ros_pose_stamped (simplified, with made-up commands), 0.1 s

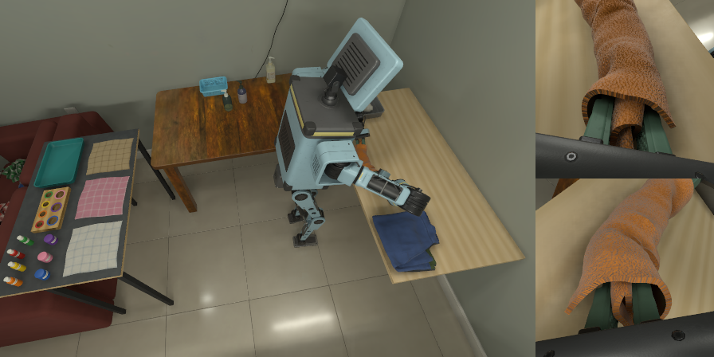R 344 -71 844, 0 84 -54, 53 46 71, 13. L 343 109 840, -1 -83 -56, -81 33 -48, 21. Base. Camera -341 -901 2207, 5 55 -83, 99 -15 -4
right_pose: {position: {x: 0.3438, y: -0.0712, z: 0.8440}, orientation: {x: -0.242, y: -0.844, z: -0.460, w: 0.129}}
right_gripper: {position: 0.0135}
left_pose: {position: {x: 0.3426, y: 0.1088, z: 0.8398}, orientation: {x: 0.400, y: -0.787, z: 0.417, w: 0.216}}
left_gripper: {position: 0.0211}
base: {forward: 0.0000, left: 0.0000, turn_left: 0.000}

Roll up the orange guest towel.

right_pose: {position: {x: 0.3436, y: -0.0713, z: 0.8439}, orientation: {x: -0.243, y: -0.845, z: -0.458, w: 0.131}}
right_gripper: {position: 0.0078}
left_pose: {position: {x: 0.3422, y: 0.1124, z: 0.8418}, orientation: {x: 0.400, y: -0.787, z: 0.417, w: 0.216}}
left_gripper: {position: 0.0204}
